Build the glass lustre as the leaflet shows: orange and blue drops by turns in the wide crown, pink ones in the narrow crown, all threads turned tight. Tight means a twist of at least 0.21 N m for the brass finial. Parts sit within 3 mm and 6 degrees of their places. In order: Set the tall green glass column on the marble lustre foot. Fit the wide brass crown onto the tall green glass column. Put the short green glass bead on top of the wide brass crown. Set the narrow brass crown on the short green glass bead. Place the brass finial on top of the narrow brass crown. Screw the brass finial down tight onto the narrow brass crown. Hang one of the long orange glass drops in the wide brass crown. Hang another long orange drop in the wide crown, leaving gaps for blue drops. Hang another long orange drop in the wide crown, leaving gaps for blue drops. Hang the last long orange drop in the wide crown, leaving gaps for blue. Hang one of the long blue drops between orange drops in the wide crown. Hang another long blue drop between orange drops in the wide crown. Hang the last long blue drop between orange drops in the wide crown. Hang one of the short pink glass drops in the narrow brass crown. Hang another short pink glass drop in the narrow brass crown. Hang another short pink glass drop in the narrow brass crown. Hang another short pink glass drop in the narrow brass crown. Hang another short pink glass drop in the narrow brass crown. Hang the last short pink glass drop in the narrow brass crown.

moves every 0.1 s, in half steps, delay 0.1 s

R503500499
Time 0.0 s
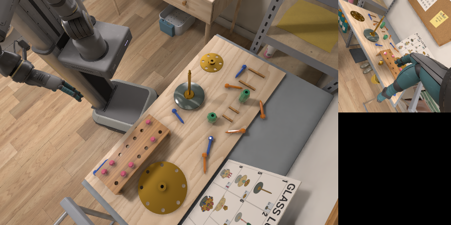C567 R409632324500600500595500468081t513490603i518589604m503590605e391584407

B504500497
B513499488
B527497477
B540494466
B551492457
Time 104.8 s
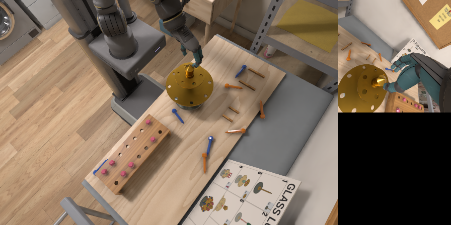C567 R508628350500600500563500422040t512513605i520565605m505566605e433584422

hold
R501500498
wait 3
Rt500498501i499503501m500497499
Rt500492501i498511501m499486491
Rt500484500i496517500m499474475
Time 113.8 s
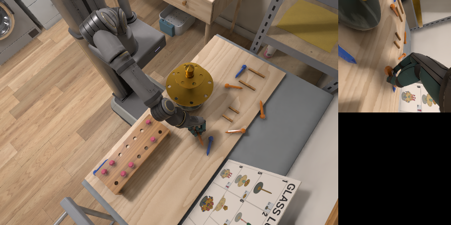C567 R515689305514590459594501534000t513530604i513548605m505537556e439609365

R498528506t501506498i501494498
R499520502502498501500t500502499i500498499m500500501
R500508500t500499500i500501500
Rt500499500i500501500
Rt500498500i500502500
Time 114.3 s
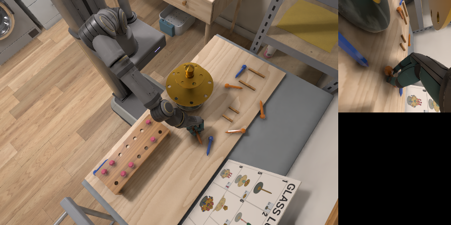C567 R514694307515591460593501536002t513528604i513549606m505537555e438611363

Rt500498500i500502500
R499498502t500494500i499507500m500500501
R493494517t500489500i499511500m500499503
R488490532t500491500i499510500m500499504
R489492530500502500500m500500504
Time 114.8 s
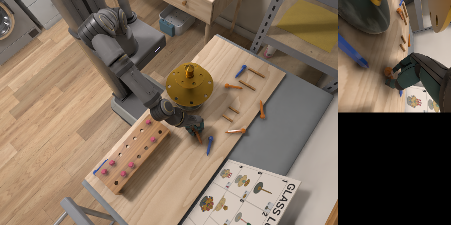C567 R514694308515591460593501536014t512520604i513558606m505536558e437611364

R493496517i500503500m500500504
Rm500500502
Rm500500502
hold
Rt500503500i500495499
R498500499501494498500t500509500i500493499
R496502499501492498500t500510500i500494500
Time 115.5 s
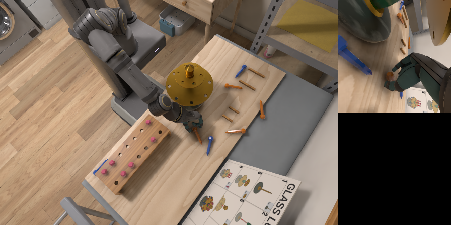C567 R513693311514591460594501535019t512517604i512561606m505536562e435608366

R496504499501492498500t500504500i500496500
Rt500503500i500496500
Rt501500500i501498500
Rt501505499i501495499m500500499
Rt501509497i501491497m500500497
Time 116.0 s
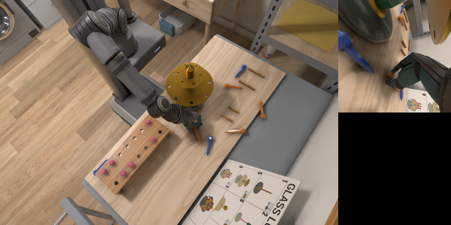C567 R512693312517590461592500539009t512524605i513555605m506536562e434609364

Rt501510497i501490497
Rt501511497i501490497m500500497
R501496498m500500497
R501484498t501510497
R499464497m500500497
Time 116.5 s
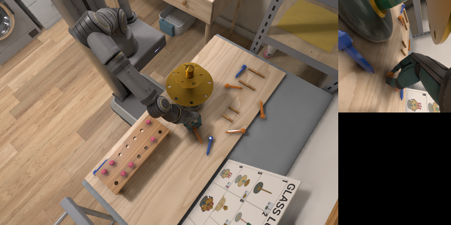C567 R512693311517591461592500539007t513526604i513554605m506536558e434609364

R494436494506508502500
R485414489515518507500
R476400488536536513500m500500498
R469394492557550518500
R466396502574556517500
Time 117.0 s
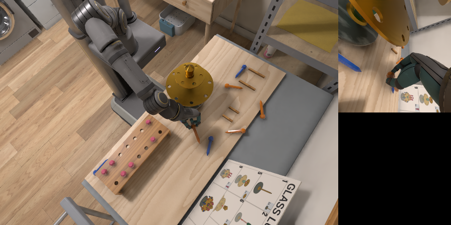C567 R510679310510594468596500529007t513526604i513554605m506536555e436602371

R463404511584556512500m500501499
R462418522589550503500
R461428530594544496500
R463440537594536487500
R465450544596532482500
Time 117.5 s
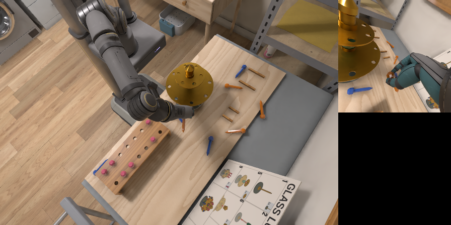C567 R501659315502596529599501489008t513526604i513554605m506537553e439603370

R469460553591528476500
R472468563583522476500
R480480563560514481500
R487490555535506488500
R496498534516502495500
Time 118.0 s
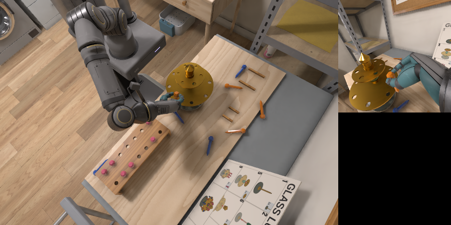C567 R495649329526556579595500469008t513526604i513554605m506537553e431604369

hold
hold
R500500500
hold
R500500500
R499508497506500495500
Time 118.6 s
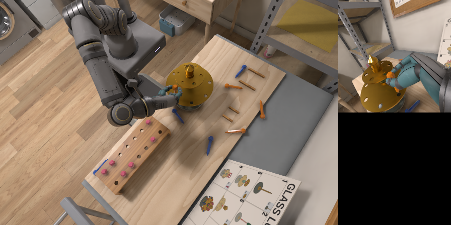C567 R495648333528550582595500468008t513526604i513554605m506537553e430602371

R497518497511500493500
R497526497
R501530498505500497500
R503536499
R502544501
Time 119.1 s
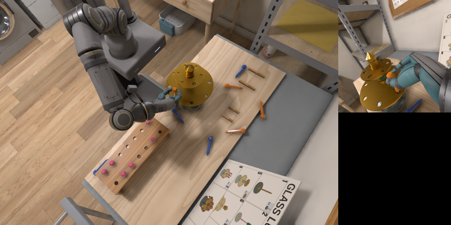C567 R494653333529545585595498468008t513526604i513554605m506537553e429605368

R500554500
R500560500
R501554498
R500540500
R500522500
